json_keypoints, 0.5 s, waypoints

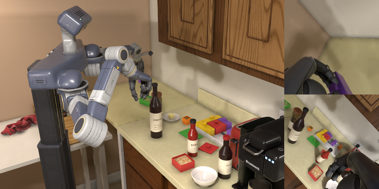R 347 -173 418, 1 -1 -100, 69 72 0, 22, tips 15 29 124, 24 65 125, 6 66 125, -10 40 66, -21 39 59. L 283 829 164, 0 -4 -100, -8 -100 4, 10, tips 15 -34 124, 24 -59 125, 6 -60 125, -10 -42 56, -22 -42 51. Base. Camera 452 -1454 971, -7 92 -39, 100 5 -5
{"right": {"points": [345.8, -172.7, 538.0, 332.2, -188.5, 418.0, 361.0, -158.4, 418.0], "thumb": [14.8, 28.6, 124.5], "index": [24.2, 64.8, 125.2], "middle": [6.4, 65.7, 125.3], "ring": [-9.7, 40.3, 66.1], "little": [-20.9, 38.9, 59.3]}, "left": {"points": [283.1, 834.2, 283.7, 282.3, 814.2, 164.4, 284.6, 844.4, 163.2], "thumb": [14.6, -34.2, 123.9], "index": [23.9, -59.4, 125.2], "middle": [6.4, -59.6, 124.9], "ring": [-9.9, -42.2, 56.0], "little": [-21.7, -41.7, 51.2]}, "base": [0.0, 0.0, 0.000]}

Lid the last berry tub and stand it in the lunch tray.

{"right": {"points": [348.7, -178.2, 536.5, 334.7, -193.6, 416.5, 363.7, -163.3, 416.6], "thumb": [14.9, 28.4, 124.5], "index": [24.2, 64.1, 125.2], "ring": [-9.8, 40.5, 65.6], "little": [-20.7, 38.8, 59.2]}, "left": {"points": [286.0, 829.9, 286.6, 285.3, 815.5, 167.1, 286.9, 835.5, 166.3], "thumb": [16.5, -44.3, 120.9], "index": [22.1, -53.4, 123.2], "middle": [6.4, -54.7, 122.9], "ring": [-10.7, -43.0, 56.0], "little": [-21.3, -41.2, 51.6]}, "base": [47.8, -83.7, 0.025]}
